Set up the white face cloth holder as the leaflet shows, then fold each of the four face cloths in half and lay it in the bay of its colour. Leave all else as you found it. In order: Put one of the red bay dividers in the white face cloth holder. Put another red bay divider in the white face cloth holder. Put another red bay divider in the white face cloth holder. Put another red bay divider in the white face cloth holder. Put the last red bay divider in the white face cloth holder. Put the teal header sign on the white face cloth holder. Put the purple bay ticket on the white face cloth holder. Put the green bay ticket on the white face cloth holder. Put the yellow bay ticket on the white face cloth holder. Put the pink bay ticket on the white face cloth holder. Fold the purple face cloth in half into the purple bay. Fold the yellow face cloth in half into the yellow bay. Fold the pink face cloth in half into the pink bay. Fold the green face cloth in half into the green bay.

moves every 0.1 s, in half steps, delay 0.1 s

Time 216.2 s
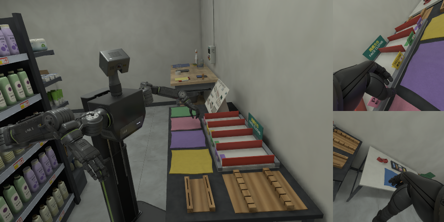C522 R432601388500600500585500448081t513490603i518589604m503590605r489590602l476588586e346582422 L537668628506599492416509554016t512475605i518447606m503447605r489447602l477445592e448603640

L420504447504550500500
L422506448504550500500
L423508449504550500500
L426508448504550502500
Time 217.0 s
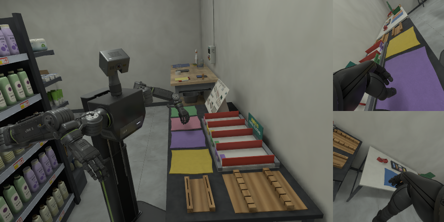C522 R432601388500600500585500448081t513490603i518589604m503590605r489590602l476588586e346582422 L513670612502600495456505590016t512475605i518447606m503447605r489447602l477445592e437601638

L439518448504550502500e518452505
L442520448504548500500e519468503
L445522447504548500500e519482503
L448524449504548500500e523490504
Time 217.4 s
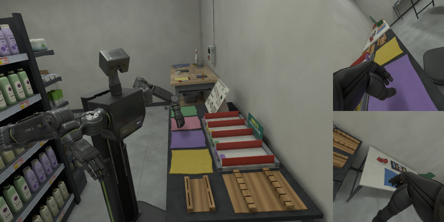C522 R432601388500600500585500448081t513490603i518589604m503590605r489590602l476588586e345581422 L503673604501600498482502598016t512475605i518447606m503447605r489447602l477445592e439594639

L458522456502542501500
L468518467502534501500
L482512479
hold
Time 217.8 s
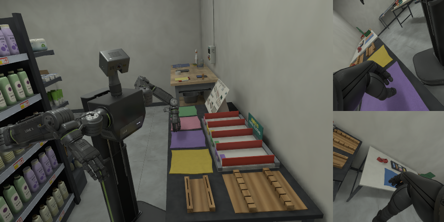C522 R432601387500600500585500448081t513490603i518589604m503590605r489590602l476588586e346582422 L497677597501600499504500600016t512475605i518447606m503447605r489447602l477445592e442592640

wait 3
L500500500
hold
L501502498
hold
hold
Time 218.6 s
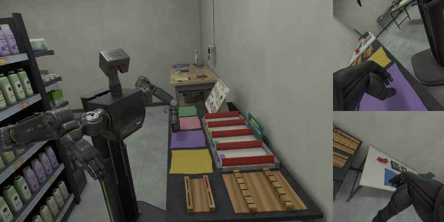C522 R432601387500600500585500448081t513490603i518589604m503590605r489590602l476588586e346582422 L496677596500600500507500600016t512475605i518447606m503447605r489447602l477445592e444592640

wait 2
L501500498
L502500496500502500500 B500501502
L501500494 B500502503
L503500490 B500503504
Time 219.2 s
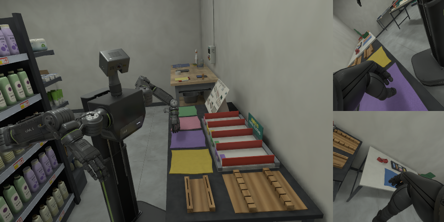C522 R433601388500600500586500448081t513490603i518589604m503590605r489590602l476588586e346582422 L496677596500600500507500600016t512475605i518447606m503447605r489447602l477445592e444592640

L503500486500502500500 B500503505
L503500481500504500500 B500504507
L504500477 B500505508
L505500475500506500500 B500506509
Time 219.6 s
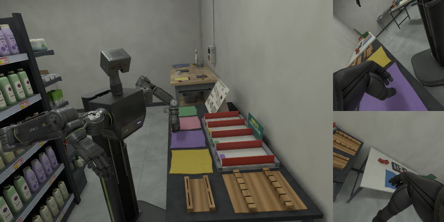C522 R436601389500600500586500450081t513490603i518589604m503590605r489590602l476588586e348582422 L496677597500600500506500600016t512475605i518447606m503447605r489447602l477445592e444592642

L506500473500506500500 B500506510
L506500469500506500500 B499507512
L506500464500506500500 B499508513
L505500462500508500500 B500508513
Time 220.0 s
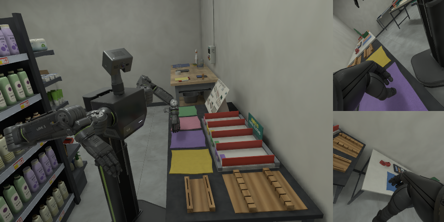C522 R442601393500600500588500453081t513490603i518589604m503590605r489590602l476588586e353582423 L496678597500600500506500600016t512475605i518447606m503447605r489447602l477445592e446593646

L507500458500508500500 B500509514
L507500454500508500500 B500509516
L508500452498508499500 B500510517
L506500451498510499500 B500511517
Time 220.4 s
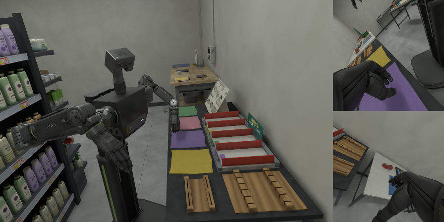C522 R450601398500600500590500457081t513490603i518589604m503590605r489590602l476588586e359582424 L496678597500600500506500600016t512475605i518447606m503447605r489447602l477445592e448593651

L507500447500510500500 B499511518
L508500445500510500500 B499511519
L508500440500510500500 B499512520
L509498439498512499500 B500513521
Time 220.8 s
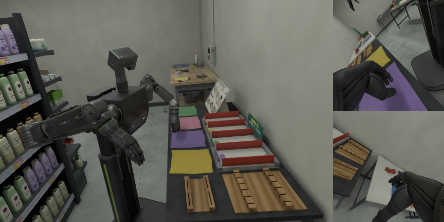C522 R459601404500600500592500462081t513490603i518589604m503590605r489590602l476588586e367582425 L496678598500600500506500600016t512475605i518447606m503447605r489447602l477445592e452593658

L510500437497512501500 B500513521
L510500437497512501500 B499513522
L509500434500512500500 B499514522
L507498433500512500500 B499514523
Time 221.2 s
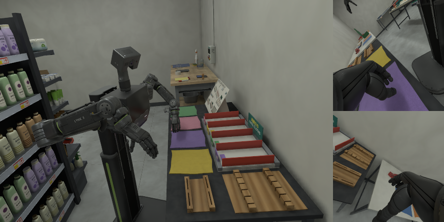C522 R470601412500600500595500468081t513490603i518589604m503590605r489590602l476588586e377582427 L497678598500600500506500600016t512475605i518447606m503447605r489447602l477445592e457595666

L508498431500512500500 B500514523
L509500430500512500500 B500515524
L510500428498514499500 B499515524
L511500426498514499500 B499515525
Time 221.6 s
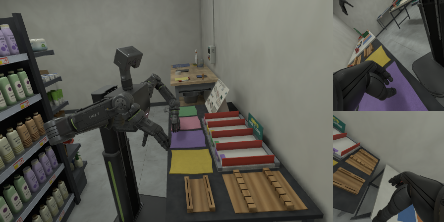C522 R481601422500600500597500475081t513490603i518589604m503590605r489590602l476588586e387582430 L497678598500600500506500600016t512475605i518447606m503447605r489447602l477445592e464597673

L508498427498514499500 B499515525
L507498424500514500500 B499515525
L509498425500514500500 B499515525
L509498425498514499500e599514461 B500515525
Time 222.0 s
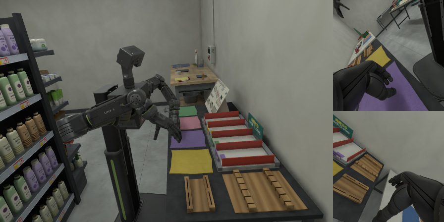C522 R492601434500600500598500482081t513490603i518589604m503590605r489590602l476588586e397582435 L497678598500600500506500600016t512475605i518447606m503447605r489447602l477445592e470601680

L509500425498514499500 B500516525
L508500427498514499500 B499516525
L508500427500514500500 B499515525
L507498429500512500500 B499514525
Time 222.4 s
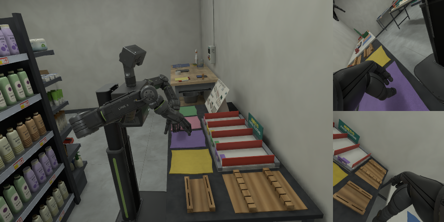C522 R503601446500600500599500490081t513490603i518589604m503590605r489590602l476588586e408582440 L497678599500600500507500600016t512475605i518447606m503447605r489447602l477445592e478603685

L507498426500512500500 B499515524
L508498427498512499500 B499515524
L507498429498514499500e580510446 B500514523
L508498431498514499500 B500514523
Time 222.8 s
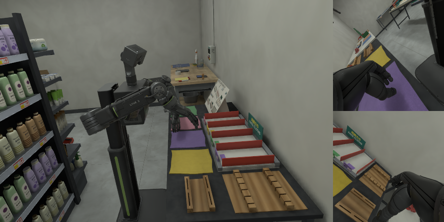C522 R511601458500600500600500497081t513490603i518589604m503590605r489590602l476588586e417582445 L497678599500600500506500600016t512475605i518447606m503447605r489447602l477445592e484606688

L508498431498512499500 B500514523
L507498433498512499500 B499514522
L505500437500512500500 B499513521
L506500439500512500500 B499512521
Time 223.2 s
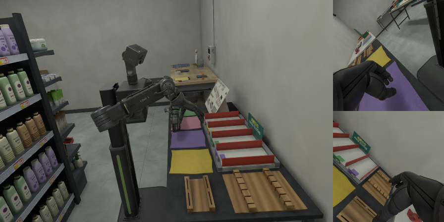C522 R519601470500600500600500504081t513490603i518589604m503590605r489590602l476588586e426582451 L497678598500600500507500600016t512475605i518447606m503447605r489447602l477445592e488607690

L506498439500510500500 B500512520
L507498442498510499500 B500512519
L506498444498510499500 B500511518
L506500448498510499500 B499511518
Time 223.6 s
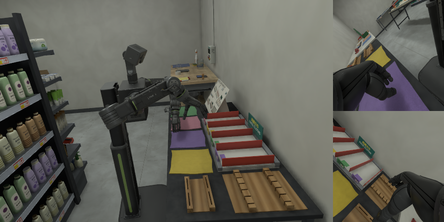C522 R524601481500600500600500510081t513490603i518589604m503590605r489590602l476588586e433582457 L497678598500600500507500600016t512475605i518447606m503447605r489447602l477445592e490609690

L505500450500510500500 B499510517
L504498452500508500500 B500510516
L504498455500508500500e537502454 B500509515
L505498457498508499500e531502460 B500508513
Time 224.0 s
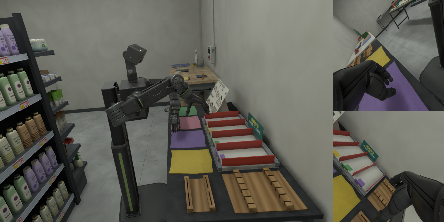C522 R528601491500600500599500515081t513490603i518589604m503590605r489590602l476588586e439582462 L497678598500600500507500600016t512475605i518447606m503447605r489447602l477445592e490611691

L504500463498508499500e527502463 B500508512
L503498465499506497500e525500468 B500507512
L500498470501506498500e522504469 B499506511
L501498473e520502472 B499506509
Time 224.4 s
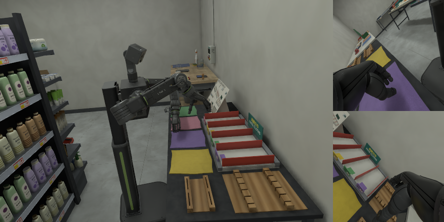C522 R532601498500600500598500518081t513490603i518589604m503590605r489590602l476588586e443582466 L497678598500600500507500600016t512475605i518447606m503447605r489447602l477445592e491611691

L500500475500504500500 B500505508
L503500479498504499500 B500504507
L502500483 B500503506
L501498485 B500503504
